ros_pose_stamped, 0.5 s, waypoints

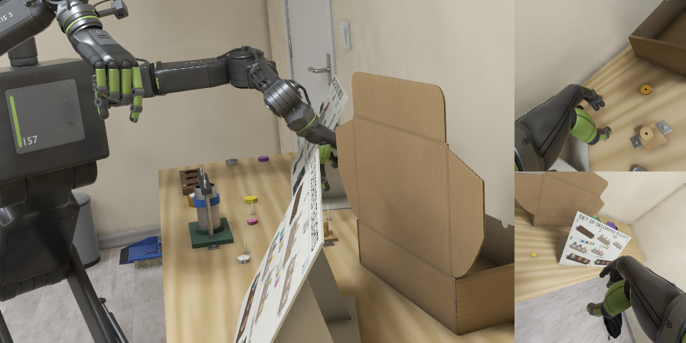R 583 -58 350, -1 -11 -99, 97 22 -3, 39, tips 15 10 125, 15 83 125, 6 44 74, -10 41 66, -22 39 59. L 570 437 100, 0 -1 -100, -52 -86 1, 42, tips 14 -19 125, 24 -76 126, 7 -75 125, -10 -40 66, -22 -40 59. Base. Camera 1622 -567 525, -77 58 -25, 62 78 -10
right_pose: {position: {x: 0.5833, y: -0.0580, z: 0.3504}, orientation: {x: 0.623, y: 0.781, z: -0.044, w: 0.030}}
right_gripper: {position: 0.0388}
right_thumb: {thumb_x: 0.0150, thumb_y: 0.0097, thumb_z: 0.1247}
right_index: {index_x: 0.0149, index_y: 0.0833, index_z: 0.1254}
right_middle: {middle_x: 0.0062, middle_y: 0.0438, middle_z: 0.0741}
right_ring: {ring_x: -0.0098, ring_y: 0.0406, ring_z: 0.0659}
right_little: {little_x: -0.0217, little_y: 0.0394, little_z: 0.0594}
left_pose: {position: {x: 0.5704, y: 0.4370, z: 0.1003}, orientation: {x: 0.963, y: -0.269, z: 0.002, w: 0.004}}
left_gripper: {position: 0.0416}
left_thumb: {thumb_x: 0.0144, thumb_y: -0.0189, thumb_z: 0.1246}
left_index: {index_x: 0.0236, index_y: -0.0757, index_z: 0.1257}
left_middle: {middle_x: 0.0066, middle_y: -0.0753, middle_z: 0.1252}
left_ring: {ring_x: -0.0101, ring_y: -0.0401, ring_z: 0.0661}
left_little: {little_x: -0.0216, little_y: -0.0395, little_z: 0.0595}
base: {forward: 0.0000, left: 0.0000, turn_left: 0.000}

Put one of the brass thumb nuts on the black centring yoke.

right_pose: {position: {x: 0.5832, y: -0.0579, z: 0.3510}, orientation: {x: 0.623, y: 0.781, z: -0.043, w: 0.030}}
right_gripper: {position: 0.0390}
right_thumb: {thumb_x: 0.0148, thumb_y: 0.0096, thumb_z: 0.1248}
right_index: {index_x: 0.0150, index_y: 0.0838, index_z: 0.1254}
right_middle: {middle_x: 0.0063, middle_y: 0.0439, middle_z: 0.0742}
right_ring: {ring_x: -0.0098, ring_y: 0.0405, ring_z: 0.0657}
right_little: {little_x: -0.0213, little_y: 0.0394, little_z: 0.0588}
left_pose: {position: {x: 0.5990, y: 0.5544, z: 0.0746}, orientation: {x: 0.992, y: -0.126, z: 0.007, w: 0.000}}
left_thumb: {thumb_x: 0.0146, thumb_y: -0.0192, thumb_z: 0.1246}
left_index: {index_x: 0.0235, index_y: -0.0757, index_z: 0.1257}
left_middle: {middle_x: 0.0065, middle_y: -0.0754, middle_z: 0.1251}
left_ring: {ring_x: -0.0101, ring_y: -0.0401, ring_z: 0.0659}
left_little: {little_x: -0.0211, little_y: -0.0395, little_z: 0.0592}
base: {forward: 0.0001, left: 0.0002, turn_left: 0.000}
